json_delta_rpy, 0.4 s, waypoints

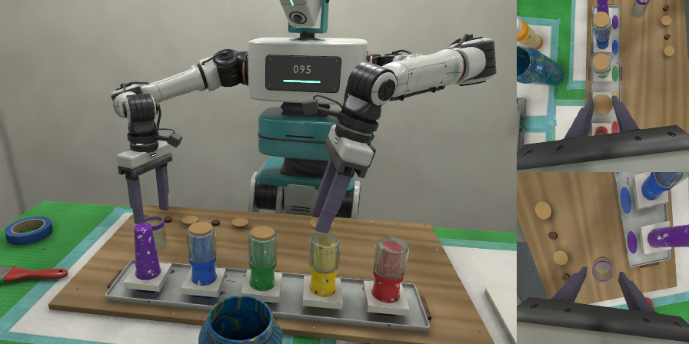R 457 -314 111, 0 1 -100, 97 -26 0, 75. L 569 104 208, 6 -26 -97, -97 -25 1, 44. Base. Camera 1232 147 562, -90 -22 -37, -24 97 0

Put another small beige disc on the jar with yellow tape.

{"right": {"position": {"x": -0.3, "y": -0.2, "z": -0.5}, "rotation": {"roll": -0.3, "pitch": 0.3, "yaw": 0.0}}, "left": {"position": {"x": 7.7, "y": 9.1, "z": -7.0}, "rotation": {"roll": 0.4, "pitch": -0.3, "yaw": 0.3}, "grip": 0.33}, "base": {"forward": -0.1, "left": 0.0, "turn_left": 0.0}}
